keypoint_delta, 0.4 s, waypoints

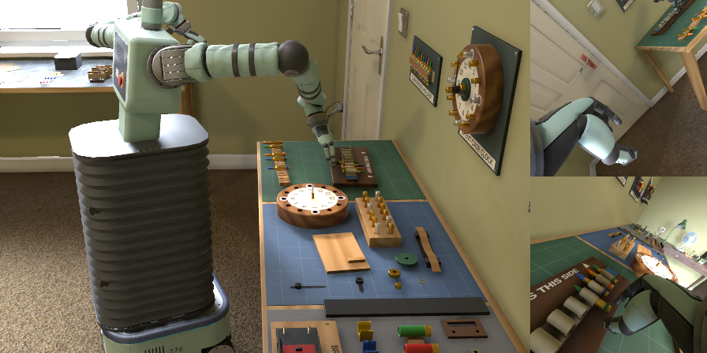R 206 715 1643, 30 95 -1, -3 0 -100, 13, tips 12 21 105, 13 57 105, 6 37 62. L -262 550 2265, 0 100 1, -100 0 -3, 26, tips 13 -12 104, 13 -66 105, 5 -36 62. Base. Camera 753, 0 42 91, 100 1 0

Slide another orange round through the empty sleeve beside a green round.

R502502518500500504500500495t500500500i500500500m500500500 L500500500495500501504500501t501500500i500500500m500500500 B500500500
